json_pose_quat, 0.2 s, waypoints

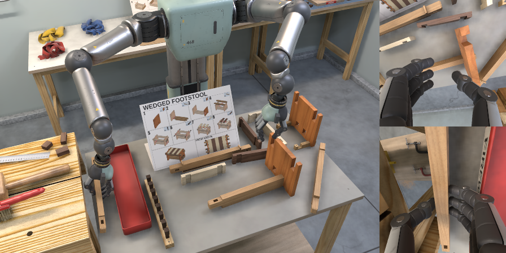R 506 -590 902, 6 -29 -96, 2 96 -29, 17, tips 0 -18 143, 23 17 146, 0 17 146, -23 16 146. L 631 82 1099, -3 -9 -100, 37 92 -9, 32, tips 0 26 145, 23 -24 146, 0 -24 146, -23 -24 146. Base. Camera 1476 -503 1995, -72 23 -65, 33 94 -3
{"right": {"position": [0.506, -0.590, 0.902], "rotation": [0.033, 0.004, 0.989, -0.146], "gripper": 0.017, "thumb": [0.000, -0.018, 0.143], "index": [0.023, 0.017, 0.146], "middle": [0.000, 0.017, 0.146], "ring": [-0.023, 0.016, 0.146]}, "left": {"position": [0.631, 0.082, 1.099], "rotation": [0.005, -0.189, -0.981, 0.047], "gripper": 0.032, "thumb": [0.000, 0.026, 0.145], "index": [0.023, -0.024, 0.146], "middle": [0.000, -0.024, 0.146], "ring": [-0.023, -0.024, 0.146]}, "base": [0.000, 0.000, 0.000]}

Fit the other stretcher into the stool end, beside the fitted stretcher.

{"right": {"position": [0.510, -0.574, 0.938], "rotation": [0.034, 0.004, 0.989, -0.147], "gripper": 0.002, "thumb": [0.000, 0.007, 0.130], "index": [0.023, 0.001, 0.140], "middle": [0.000, -0.001, 0.139], "ring": [-0.023, -0.002, 0.139]}, "left": {"position": [0.640, 0.101, 1.102], "rotation": [-0.003, -0.326, -0.940, 0.097], "gripper": 0.023, "thumb": [0.000, 0.020, 0.144], "index": [0.023, -0.021, 0.146], "middle": [0.000, -0.021, 0.146], "ring": [-0.023, -0.020, 0.146]}}
